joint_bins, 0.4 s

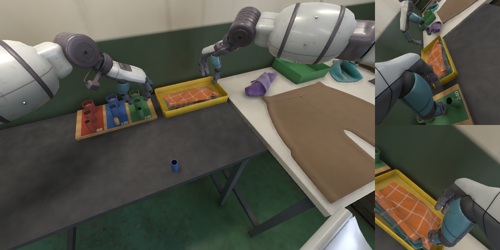R joints 113 80 -85 110 66 -57 37, 718 -462 128, 0 0 -100, 100 0 0, 52, tips 21 22 153, 30 94 154, 6 94 154. L joints 113 24 -84 92 91 -54 -30, 748 -138 119, 19 -1 -98, 3 100 -1, 39, tips 22 -29 153, 30 -86 154, 5 -89 154. Torso joints 382. Head -32 49. Camera 219 -41 529, 56 -35 -75, -52 -85 0

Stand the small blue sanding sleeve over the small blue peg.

128 128 128 128 128 128 128 112 128 128 128 128 128 128 128 128 128 128 139 123 168 115 129 169 83 128 129 128 128 128 128 128 129 128 129 128 128
